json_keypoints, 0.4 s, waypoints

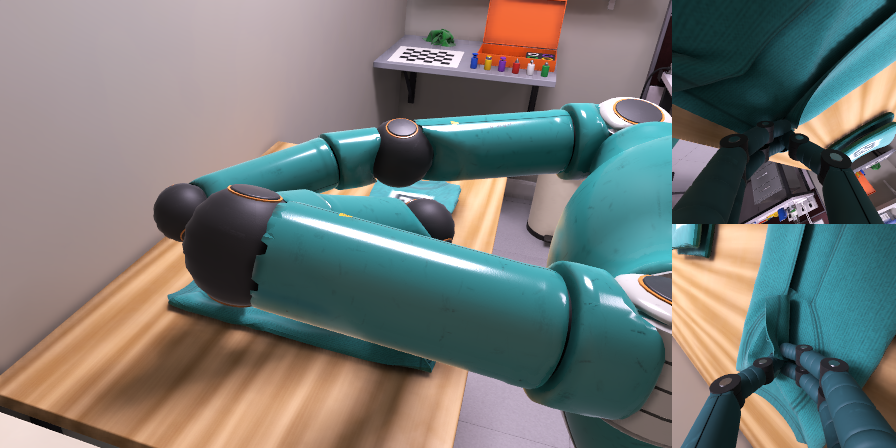R 606 -22 41, 2 -59 -81, -37 75 -55, 0, tips 0 -9 146, 12 3 147, -12 3 147. L 325 -105 33, 3 -56 -83, 78 -50 37, 0, tips 0 2 145, 12 -1 145, -12 -6 147. Base. Camera 213 616 572, 30 -81 -50, -93 -36 2
{"right": {"points": [603.5, 48.8, 138.0, 609.8, -29.0, 46.3, 602.4, -14.1, 35.3], "thumb": [0.0, -8.6, 146.0], "index": [11.5, 3.3, 147.3], "middle": [-11.5, 2.6, 147.2]}, "left": {"points": [322.0, -37.0, 132.5, 332.9, -109.8, 37.2, 317.2, -99.7, 29.8], "thumb": [0.0, 2.4, 145.2], "index": [11.5, -0.7, 145.4], "middle": [-11.5, -5.7, 146.9]}, "base": [0.0, 0.0, 0.000]}

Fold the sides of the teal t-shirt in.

{"right": {"points": [602.3, 56.3, 137.2, 608.6, -22.3, 46.3, 601.3, -7.4, 35.1], "thumb": [0.0, 8.2, 138.0], "index": [11.5, -9.9, 141.1], "middle": [-11.5, -10.1, 141.2]}, "left": {"points": [321.8, -35.3, 132.5, 332.6, -108.0, 37.1, 317.0, -97.9, 29.8], "thumb": [0.0, -12.5, 136.7], "index": [11.5, 7.5, 141.6], "middle": [-11.5, 6.9, 141.0]}, "base": [-0.1, -0.1, 0.000]}
